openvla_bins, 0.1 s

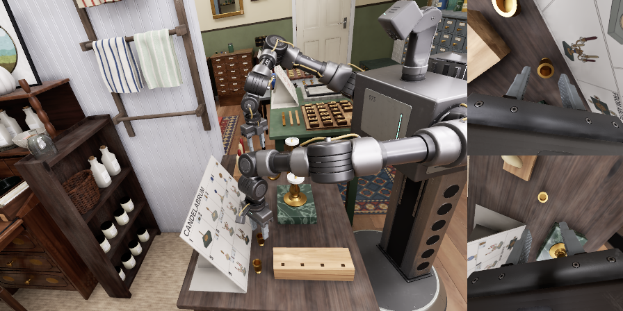R 104 -38 1118, 17 84 51, 84 -39 37, 49. L 94 272 906, 16 84 51, -60 -33 73, 49. Base. Camera 780, -15 -85 -51

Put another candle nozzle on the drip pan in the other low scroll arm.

128 128 128 128 128 128 113 128 128 128 128 128 128 113 128 128 128
